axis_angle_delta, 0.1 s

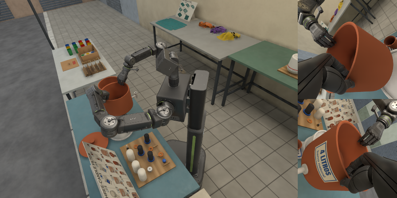R 502 -106 1025, 29 -6 -96, 18 98 0, 0, tips 13 33 104, 18 45 105, 3 46 106, -10 47 102, -23 44 92. L 542 108 1024, 28 -6 -96, 20 98 0, 0, tips 13 -32 104, 18 -44 106, 3 -44 106, -11 -46 102, -23 -38 90. Base. Camera -163 873 1858, 32 -68 -66, -94 -33 -11

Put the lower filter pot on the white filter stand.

right position: -1.3 2.9 0.5; rotation: 0.10 -0.01 -1.00 1.0; thumb: 0.9 4.6 -3.9; index: -0.3 -2.8 -1.9; middle: 0.2 -2.0 -1.3; ring: 0.1 -0.9 -0.4; little: 0.2 0.0 0.0
left position: -0.8 2.8 0.5; rotation: 0.04 0.06 -1.00 1.0; thumb: 0.9 -4.7 -4.1; index: -0.4 3.3 -2.2; middle: 0.2 1.7 -1.0; ring: 0.2 1.0 -0.4; little: 0.0 0.0 0.0
base: 0.0 0.0 0.0
